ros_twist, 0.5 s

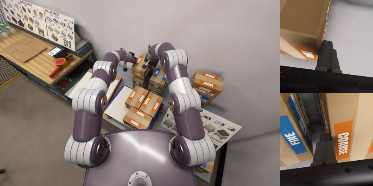R 664 -83 290, 30 2 -95, 46 88 16, 0. L 727 36 289, 54 -39 -75, 54 84 -5, 0. Base. Head 0 58. Camera 14 0 943, 53 0 -85, 0 -100 0

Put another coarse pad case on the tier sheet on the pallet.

right_twist: {linear: {x: -0.027, y: 0.027, z: 0.004}, angular: {x: -0.01, y: 0.00, z: 0.01}}
right_gripper: {position: 0.000}
left_twist: {linear: {x: -0.028, y: 0.026, z: 0.003}, angular: {x: 0.00, y: 0.00, z: 0.00}}
left_gripper: {position: 0.000}
cmd_vel: {linear: {x: 0.000, y: 0.000}, angular: {z: 0.000}}
head: {pan: 0.00, tilt: 0.00}
